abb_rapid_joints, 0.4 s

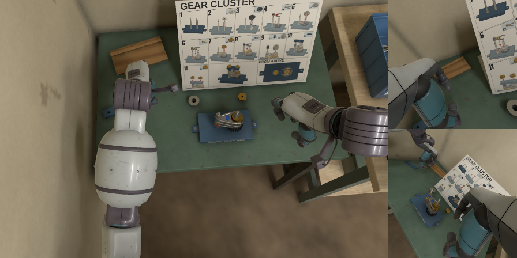R joints 82 58 -87 127 47 -66 59, 575 -148 1060, -1 0 -100, 96 29 -1, 20, tips 25 30 134, 26 86 135, 9 54 93. L joints 45 18 -25 80 20 -72 28, 839 176 931, 1 -12 -99, -100 -9 0, 16, tips 24 -33 134, 26 -84 135, 9 -54 93. Torso joints 569. Camera 369 153 1849, 32 -8 -95, -26 -97 -1
T_ROB_R: MoveAbsJ [82.3,58.0,-87.0,126.6,47.4,-66.1,59.5], vmax, fine, tool0;
T_ROB_R: g_MoveTo 20.2;
T_ROB_R: Set_thumb [24.7,29.8,133.6];
T_ROB_R: Set_index [25.5,86.4,135.3];
T_ROB_R: Set_middle [8.5,54.5,92.9];
T_ROB_L: MoveAbsJ [44.8,18.3,-24.6,79.6,20.0,-72.2,27.9], vmax, fine, tool0;
T_ROB_L: g_MoveTo 15.9;
T_ROB_L: Set_thumb [24.0,-32.7,133.5];
T_ROB_L: Set_index [25.9,-83.6,135.0];
T_ROB_L: Set_middle [8.6,-54.2,92.7];
Set_torso [568.7];

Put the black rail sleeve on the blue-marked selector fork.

T_ROB_R: g_MoveTo 20.6;
T_ROB_R: Set_index [25.6,86.2,135.2];
T_ROB_R: Set_middle [8.5,54.5,93.1];
T_ROB_L: MoveAbsJ [49.6,15.5,-23.7,66.1,4.3,-73.7,42.6], vmax, fine, tool0;
T_ROB_L: g_MoveTo 16.1;
T_ROB_L: Set_thumb [23.9,-32.7,133.5];
T_ROB_L: Set_index [25.8,-83.6,135.0];
T_ROB_L: Set_middle [8.6,-54.2,92.8];
